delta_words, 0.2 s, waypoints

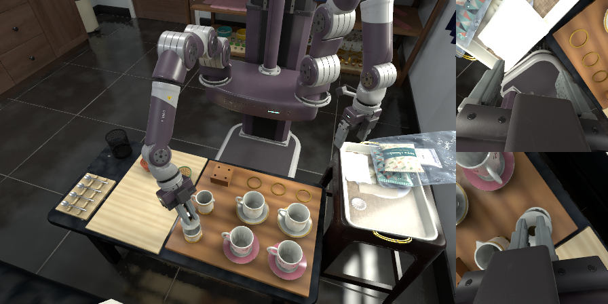R -119 712 405, 32 89 -33, -72 0 -69, 14. L 380 599 614, 0 100 0, -93 0 -36, 78. Base. Camera 822, -1 73 69, 100 1 0

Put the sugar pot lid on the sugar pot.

R right 3 down 8 near 9 tipnear 1 close 8 L right 0 tipaway 0 B500500500
